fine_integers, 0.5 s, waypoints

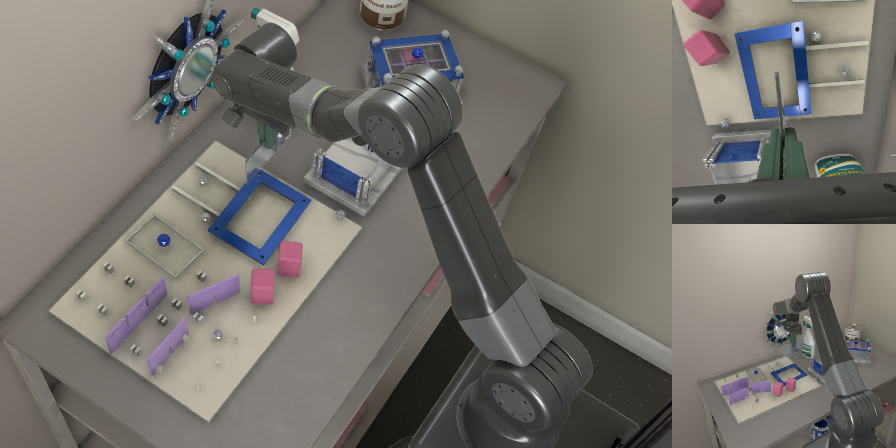R 665 -162 202, 0 -3 -100, 100 3 0, 2. Base. Camera 78 642 1445, 26 -49 -83, -82 -57 8
66485,-16209,20174,21708,22397,-345,223,0,0,0

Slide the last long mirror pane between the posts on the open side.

62274,-32618,19154,21569,22265,-608,23,2,3,0
